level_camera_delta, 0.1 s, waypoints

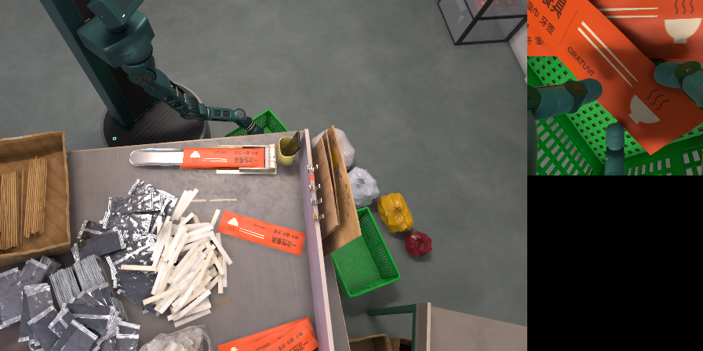R 74 1779 917, 29 94 -16, -83 33 45, 56, tips 0 -22 148, 40 23 153, -35 20 153. Camera 1862, 5 92 38, 100 -5 0

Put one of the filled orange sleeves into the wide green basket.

R500526500500500500485t500502500i477487493m520488493
